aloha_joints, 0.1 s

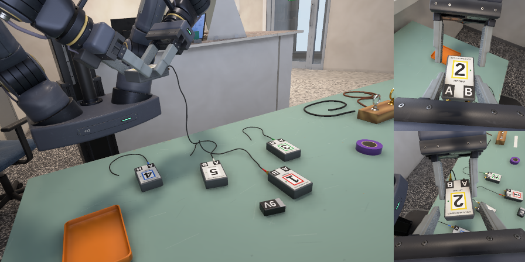R joints -5 37 8 78 26 71 81, 506 -4 285, -15 74 -66, 98 20 0, 74. L joints -2 24 6 98 33 49 88, 496 41 280, 16 -74 -65, -98 -21 0, 54. Torso joints 502. Camera 1022 -207 362, -76 52 -40, 59 80 -9
[-0.042, 0.416, 0.103, 1.710, 0.573, 0.861, 1.535, 0.49, -0.092, 0.644, 0.136, 1.366, 0.457, 1.231, 1.418, 0.68, 0.502]

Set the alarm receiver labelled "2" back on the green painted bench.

[-0.041, 0.415, 0.103, 1.709, 0.574, 0.861, 1.534, 0.40, -0.070, 0.624, 0.129, 1.324, 0.451, 1.300, 1.424, 0.68, 0.502]
